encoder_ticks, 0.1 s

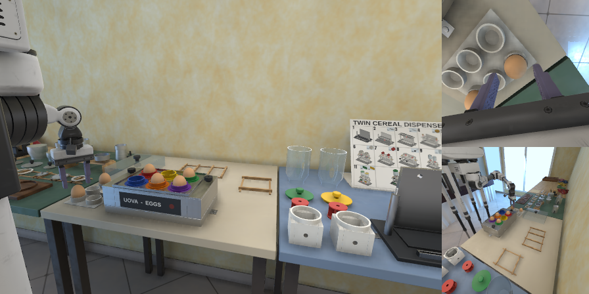R joints -97 96 99 130 91 79 88, 548 201 70, 0 1 -100, -86 50 0, 57. Torso joints 649. Base. Camera -29 -446 370, 94 23 -23, 24 -97 1
946,3143,3177,3526,3089,2949,3044,57,649,0,0,2048

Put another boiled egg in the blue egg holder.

950,3131,3202,3523,3115,2937,3040,57,649,0,0,2048
